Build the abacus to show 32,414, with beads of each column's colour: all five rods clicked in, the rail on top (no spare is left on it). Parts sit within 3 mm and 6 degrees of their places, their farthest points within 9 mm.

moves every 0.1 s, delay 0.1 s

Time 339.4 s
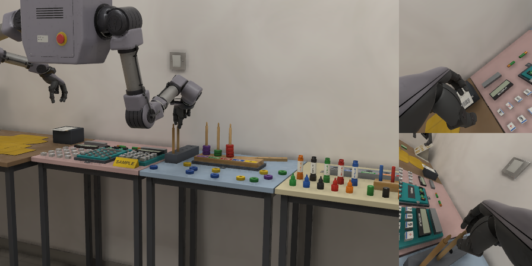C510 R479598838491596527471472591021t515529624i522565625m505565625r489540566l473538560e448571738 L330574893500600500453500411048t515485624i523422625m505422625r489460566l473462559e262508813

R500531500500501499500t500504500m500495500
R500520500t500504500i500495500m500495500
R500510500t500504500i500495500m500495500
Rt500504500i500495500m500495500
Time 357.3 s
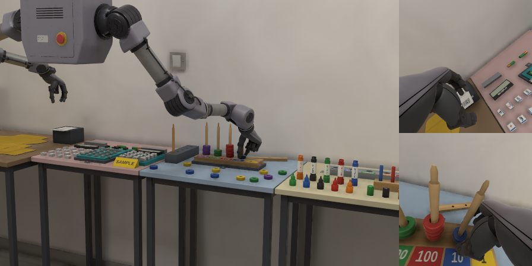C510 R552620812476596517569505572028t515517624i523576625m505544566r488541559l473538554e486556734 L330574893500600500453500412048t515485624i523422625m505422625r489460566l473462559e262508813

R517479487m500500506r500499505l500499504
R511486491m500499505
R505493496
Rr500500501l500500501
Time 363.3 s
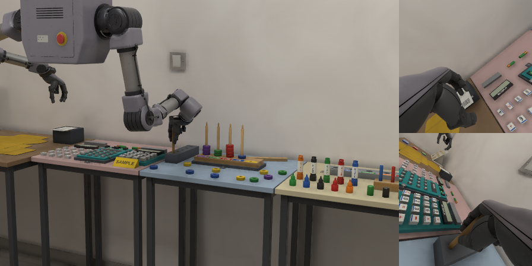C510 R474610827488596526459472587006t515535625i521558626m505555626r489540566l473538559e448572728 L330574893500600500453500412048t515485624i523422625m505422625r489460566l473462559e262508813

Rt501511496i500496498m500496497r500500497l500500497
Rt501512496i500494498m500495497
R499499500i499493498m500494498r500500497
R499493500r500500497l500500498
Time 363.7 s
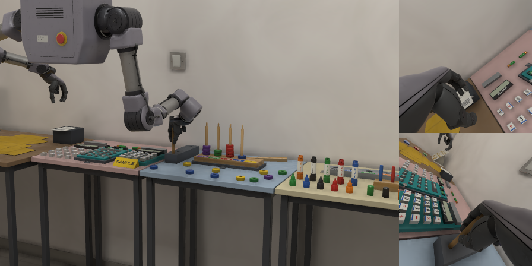C510 R474610827488596525458472586004t515538624i521558625m505555625r489540563l473538557e448572728 L330574893500600500453500411048t515485624i523422625m505422625r489460566l473462559e262508813

R500485500m500495498l500500498
R500474500r500500497l500500498
R501467500r500501497l500500498
R507469498
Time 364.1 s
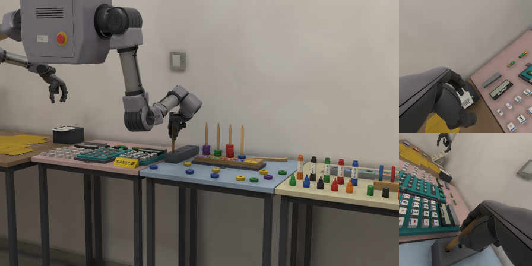C510 R474602827488596526458472586004t515537624i521558625m505554625r489540560l473538555e449572728 L330574893500600500453500411048t515485624i523422625m505422625r489460566l473462559e262508813

R516477494r500501497l500501498
R529489487500501500500
R540496481500503500500
R547500477499506500500r500501499l500501499
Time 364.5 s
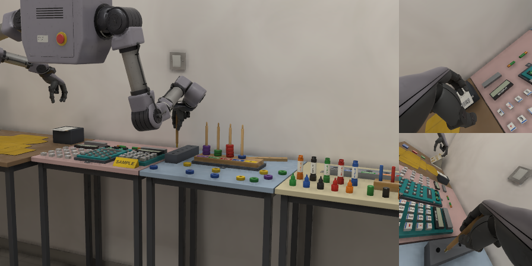C510 R480594825488596526459472587004t515537624i521558625m505554625r488541557l473538553e458570725 L330574893500600500453500412048t515485624i523422625m505422625r489460566l473462559e262508813

R550500476499509500500
R550500476499511500500
R548501476499512500500r500501500l500501499
R549500476499512500500
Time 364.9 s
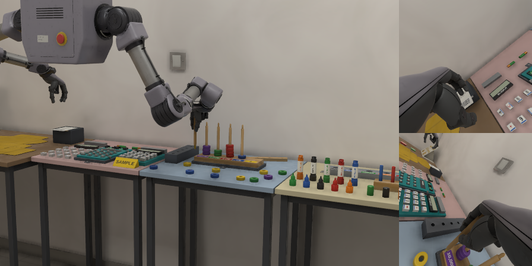C510 R503594814491596525471473592004t515537624i521558625m505554625r488542556l472539552e480559707 L331574893500600500453500412048t515485624i523422625m505422625r489460566l473462559e262508813

R549500475499512499500
R549500476499511499500
R550500476499511499500
R550500476499511500500
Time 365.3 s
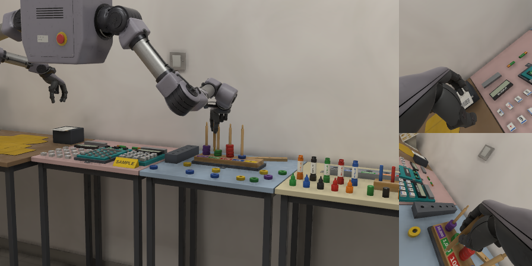C510 R521594805496597525485475595004t515537624i521558625m505554625r488543556l472540551e490549699 L331574893500600500453500412048t515485624i523422625m505422625r489460566l473462559e262508813

R550500476499510500500
R549500478499507499500
R548500482499504499500
R542502496
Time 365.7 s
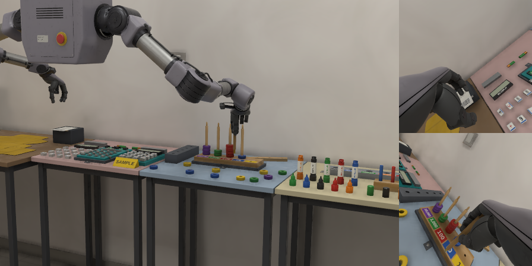C510 R545594794499597524498476597004t515537624i521558625m505554625r488543556l472540551e500537696 L330574893500600500453500412048t515485624i523422625m505422625r489460566l473462559e262508813

R534505512
R525508529
R520509537
R513507533
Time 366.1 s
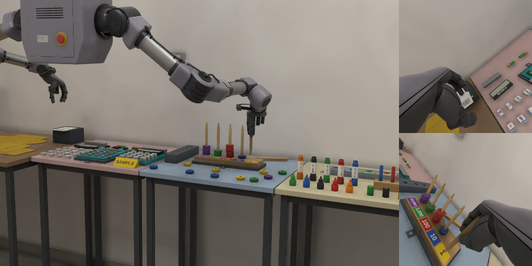C510 R557596798499597524499476597004t515537624i521558625m505554625r488543556l472540551e501542710 L330574892500600500453500411048t515485624i523422625m505422625r489460566l473462559e262509813

R509505523
R504502510
hold
hold
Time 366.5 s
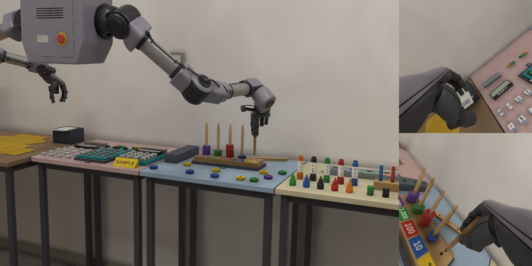C510 R562598808499597524499476597004t515537624i521558625m505554625r488543556l472540551e500544726 L330574893500600500453500411048t515485624i523422625m505422625r489460566l473462559e262508813

hold
hold
hold
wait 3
R500504499501500501500
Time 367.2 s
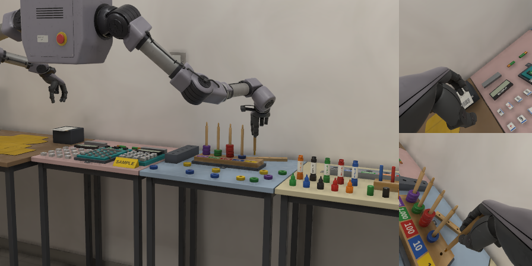C510 R562598808500597524499476597004t515537624i521558625m505554625r488543556l472540551e500544726 L330574893500600500453500411048t515485624i523422625m505422625r489460566l473462559e262508813

R500508498
R499510499501500501500
R499511499
R500511499
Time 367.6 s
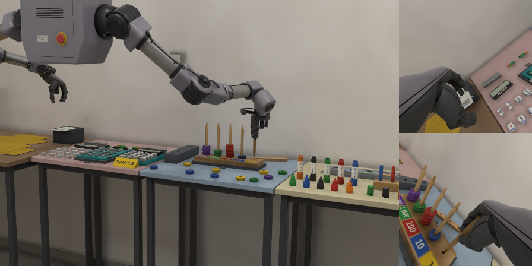C510 R561601808498597525499475597004t515537624i521558625m505554625r488543556l472540551e500544727 L330574893500600500453500412048t515485624i523422625m505422625r489460566l473462559e262508813

R500510499
R500507501
R500506501m500497499
hold
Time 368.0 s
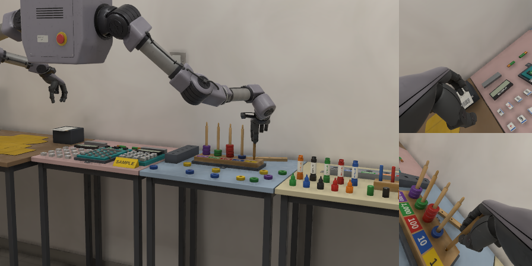C510 R561605808498597525499475597004t515537624i521558625m505554625r488543556l472540551e500545729 L330574893500600500453500411048t515485624i523422625m505422625r489460566l473462559e262508813

hold
hold
R500504499
R500508499
R499511499
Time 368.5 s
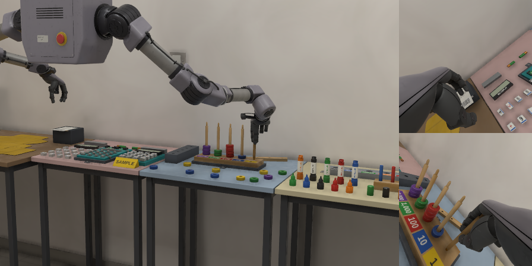C510 R561606807498597525499475597004t515537624i521558625m505555626r488543556l472540551e499545730 L331574893500600500453500412048t515485624i523422625m505422625r489460566l473462559e262508813

R498512498
R497514496t502509497i499492497m500496498
R494517494
R493518494
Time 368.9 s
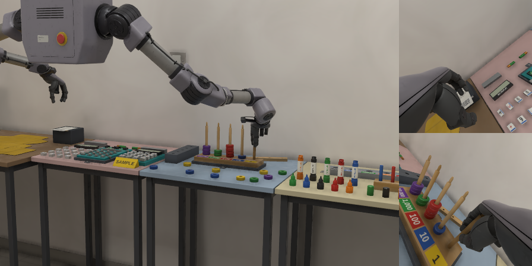C510 R562609807499597526499474597002t515539623i521559626m505555625r488543556l472540551e499545731 L331574893500600500453500411048t515485624i523422625m505422625r489460566l473462559e262508813

R493519493t501508498i499493498m500495498
R492518493
hold
R492517493
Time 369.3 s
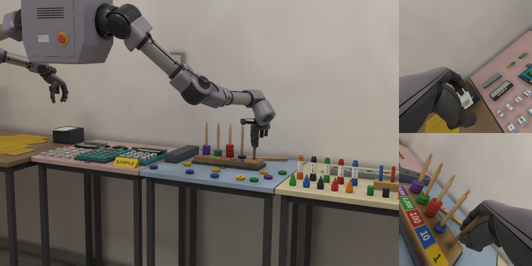C510 R562610807499597526499474597002t515540623i522560626m505554625r488543556l472540551e499546730 L331574893500600500453500411048t515485624i523422625m505422625r489460566l473462559e262509813

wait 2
R493514494
R494511495
R495506497
R497501499
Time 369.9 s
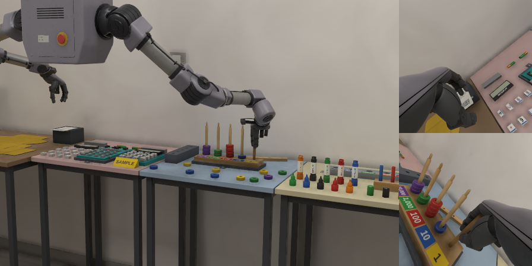C510 R562610807499597526499474597002t515540624i522560626m505555625r488543556l472540551e499546731 L331574893500600500453500411048t515485624i523422625m505422625r489460566l473462559e262509813

R498498501
R500496502
R501496502
hold
